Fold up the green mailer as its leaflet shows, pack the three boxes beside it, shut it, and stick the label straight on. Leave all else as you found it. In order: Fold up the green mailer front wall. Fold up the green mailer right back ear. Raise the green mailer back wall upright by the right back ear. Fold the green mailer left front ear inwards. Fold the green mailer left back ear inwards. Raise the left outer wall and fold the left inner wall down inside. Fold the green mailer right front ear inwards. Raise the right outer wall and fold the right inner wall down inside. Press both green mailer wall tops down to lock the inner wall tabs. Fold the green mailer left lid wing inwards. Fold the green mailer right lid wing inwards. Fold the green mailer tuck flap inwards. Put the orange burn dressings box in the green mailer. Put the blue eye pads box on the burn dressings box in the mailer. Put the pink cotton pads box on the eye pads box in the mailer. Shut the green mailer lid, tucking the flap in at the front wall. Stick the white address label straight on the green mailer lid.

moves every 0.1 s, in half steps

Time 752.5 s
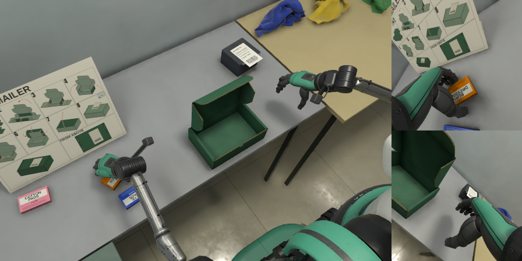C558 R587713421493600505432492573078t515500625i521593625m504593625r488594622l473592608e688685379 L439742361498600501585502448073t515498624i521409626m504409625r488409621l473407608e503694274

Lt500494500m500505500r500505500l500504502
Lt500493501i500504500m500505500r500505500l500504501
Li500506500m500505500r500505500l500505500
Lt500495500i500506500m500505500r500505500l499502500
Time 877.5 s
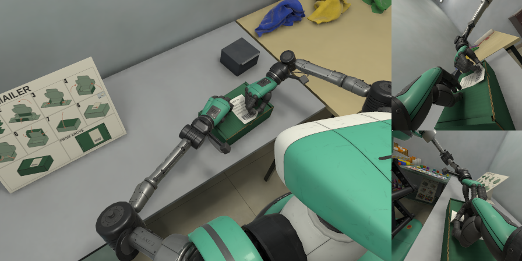C558 R555724411481586453415461464000t517539606i519550608m507545563r490543556l478541551e636671386 L533723412530580551452559436005t516462624i521442626m504442625r488442622l472439609e460686302

L502514501
Rt502508496i501493497 L502518501t500506501
L502520501
L502520501t499509502
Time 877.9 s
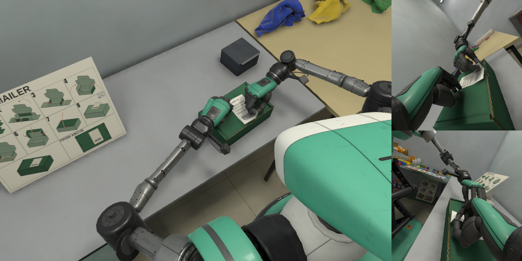C558 R555724411481586453415461464000t517539606i519550608m507545563r490543556l478541551e636671386 L533724412531580552452560436002t516459623i521442626m504442625r488442622l472439609e460687302

L502522501t499511503
L502522501t499512503
L502524501t498514504
L500524500t498516504
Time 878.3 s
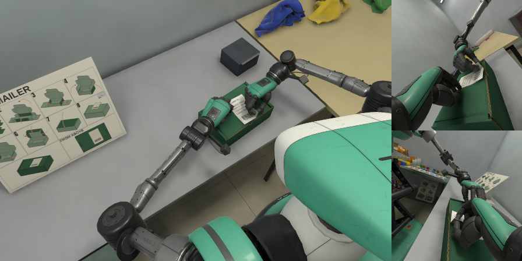C558 R555724411481586453415461464000t517539606i519550608m507545563r490543556l478541551e636671386 L533725412531580552452560436000t516456621i521442626m504442625r488442622l472439609e461687302

Lt498519505
Lt498521505
Lt498522505
Lt498524505
Lt498525505
Rt503510495i502492495 L498524501t497526505
R499496502498500499500t503514492i503489492 L498526501t497527505
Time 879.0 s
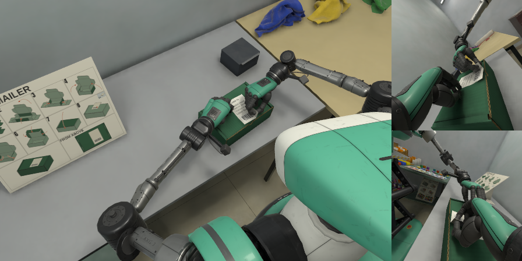C558 R555724411481586453415461464000t517539606i519550608m507545563r490543556l478541551e636671386 L533724412531579552452561436000t516457621i521442626m504442625r488442622l472439609e461687302

R497492503495500497500t503515491i503487491 L498528501t497528505
R495492504495500497500i503487490 Lt497530505
R495492506495500497500 Lt497531505
R495490506495500497500 Lt497532506
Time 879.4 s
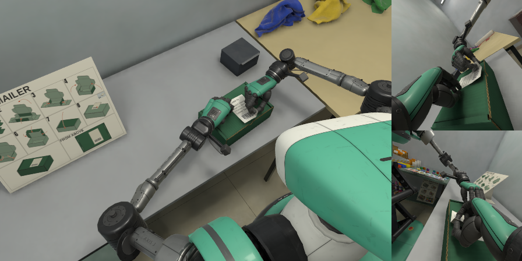C558 R555722411482585450415461465000t517539606i519550608m507545563r490543556l478541551e635671387 L533724412532579552452561437000t515457621i521442626m504442625r488442622l472439609e461687303

R494490506 Lt497532505
R494490506498500499500
R494492506498500499500 Lt498532505
R496492507498500499500
